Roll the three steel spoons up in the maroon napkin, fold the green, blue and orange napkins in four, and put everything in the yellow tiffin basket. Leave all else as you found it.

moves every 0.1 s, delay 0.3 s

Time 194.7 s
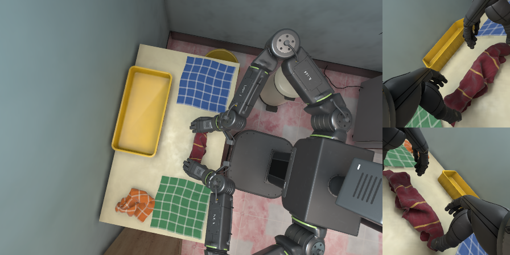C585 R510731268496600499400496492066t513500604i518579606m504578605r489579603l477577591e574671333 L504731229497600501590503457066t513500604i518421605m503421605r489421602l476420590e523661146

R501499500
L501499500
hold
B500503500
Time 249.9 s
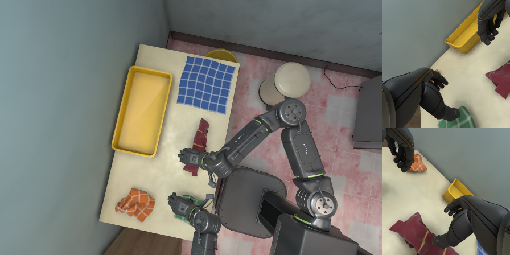C585 R498724235500600500401500517055t513505604i518573605m503573605r489574602l477576591e582682278 L489724196500600500596500473056t512495604i517427605m503426605r490426602l476425592e507654118

B502459500
B503452500
B504446499
B504441499
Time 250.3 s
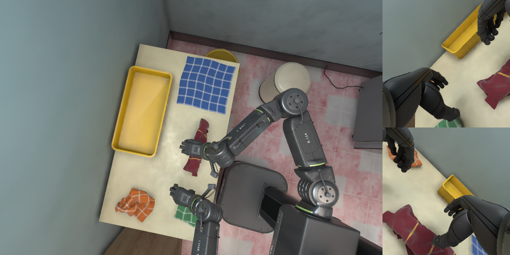C585 R500724246500600500401500517055t513505604i518573605m503573605r489574602l477576591e583682287 L491724207500600500596500473056t512495604i517427605m503426605r490426602l476425592e509654127

B504437499
B504434500
B504432500
B504431500
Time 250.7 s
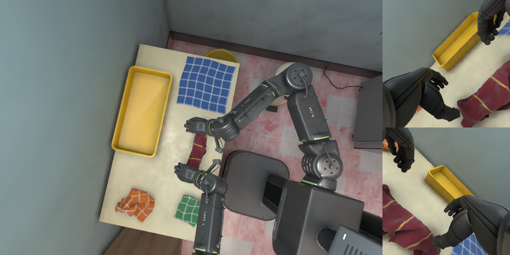C585 R504724269500600500401500517055t513505604i518573605m503573605r489574602l477576591e588682308 L496724230500600500596500473056t512495604i517427605m503426605r490426602l476425592e513654149

B504432499
B504434499
B503437499
B503441500
